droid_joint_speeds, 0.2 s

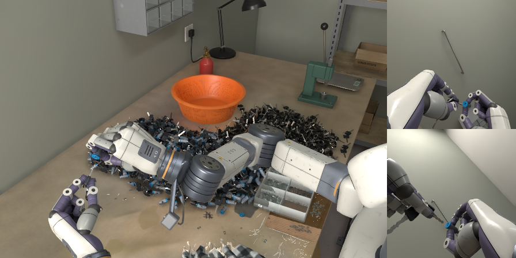R joints 85 24 -70 114 -12 -65 52, 612 32 465, 97 7 -22, 17 45 88, 1, tips 18 34 106, 19 56 107, 6 45 63, -10 43 56, -22 42 51. L joints 36 28 -21 120 16 -25 121, 582 92 437, 31 -88 35, -89 -40 -22, 0, tips 13 -38 124, 17 -52 125, 6 -45 63, -10 -42 56, -22 -42 50. Torso joints 597. Base. Camera 142 476 908, 41 -74 -54, -87 -49 1

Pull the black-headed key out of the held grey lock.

[0.00, 0.00, 0.00, 0.00, 0.00, 0.00, 0.00, 1.00, 0.000, 0.000, 0.000, 0.000, 0.000, 0.000, 0.000, 0.000, 0.000, 0.000, 0.000, 0.000, 0.000, 0.000, 0.000, -0.05, 0.05, 0.03, 0.02, 0.03, 0.04, 0.00, 1.00, 0.000, 0.000, 0.000, 0.000, 0.000, 0.000, 0.000, 0.000, 0.000, 0.000, 0.000, 0.000, 0.000, 0.000, 0.000, 0.000, 0.000, 0.000, 0.00]
